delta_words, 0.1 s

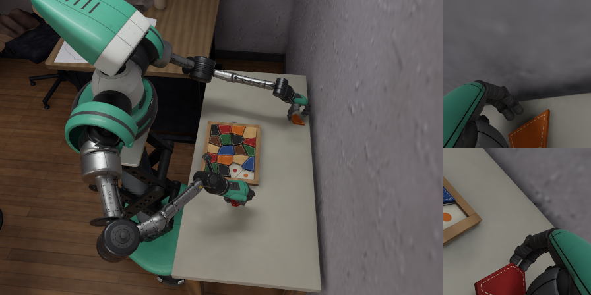R 59 1122 624, 4 100 1, 98 -4 18, 48, tips 15 14 124, 24 77 125, 7 77 125, -10 42 58, -22 42 52. L 341 1163 1069, 1 100 -1, -92 0 -40, 56, tips 15 -11 124, 24 -82 126, 7 -83 125, -10 -40 66, -22 -39 60. Base. Camera 1196, 0 79 61, 100 0 0

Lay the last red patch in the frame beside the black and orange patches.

R right 1 away 33 tipaway 1 ccw 19 tipright 1 close 15t501508500i499496499m500496499r500500500l501499500 L right 0 open 1t500500500i500501500m500500500r500500500l500500500 B500500500
